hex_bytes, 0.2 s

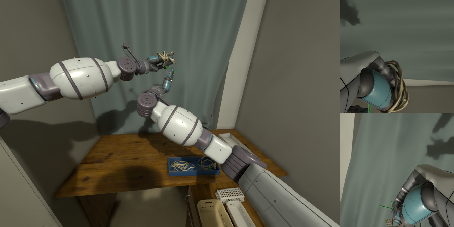R 8 32 654, 41 -83 37, 2 42 91, 0, tips 21 49 152, 25 67 155, 9 55 85. L -1 -42 699, 93 -35 9, -3 -32 -95, 0, tips 17 -58 150, 30 -60 154, 5 -65 155. Base. Head 0 23. Camera 771, 0 39 92, 100 0 0

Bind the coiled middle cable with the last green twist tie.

7FD8057D4800800800F278007E480B7FF8097F2800807811800800800800800800FFF800800800800800800800800800800800800800800
